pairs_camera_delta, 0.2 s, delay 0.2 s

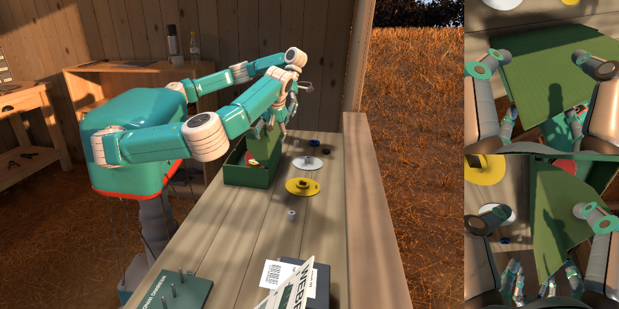R 135 -85 1007, 2 58 81, -53 -68 50, 93, tips 0 -54 123, 56 0 123, 0 53 123, -53 0 123. L 198 -175 1179, -25 96 9, 42 19 -89, 96, tips 0 54 123, 54 0 123, 0 -55 123, -52 0 123. Base. Camera 1401, -5 -89 -45

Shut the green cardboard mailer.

R: position x=-23 y=+10 z=+19 rotation rx=-1.2 ry=-4.7 rz=-3.6 grip=-13 thumb thumb_x=+0 thumb_y=+1 thumb_z=+0 index index_x=-8 index_y=+0 index_z=+1 middle middle_x=+0 middle_y=-3 middle_z=+0 ring ring_x=+1 ring_y=+0 ring_z=+0 | L: position x=-26 y=+16 z=+9 rotation rx=-0.1 ry=+6.2 rz=+1.3 grip=-15 thumb thumb_x=+0 thumb_y=+0 thumb_z=+0 index index_x=+0 index_y=+0 index_z=+0 middle middle_x=+0 middle_y=+8 middle_z=+1 ring ring_x=+2 ring_y=+0 ring_z=+1 | base forward=+0 left=+0 turn_left=+0.0
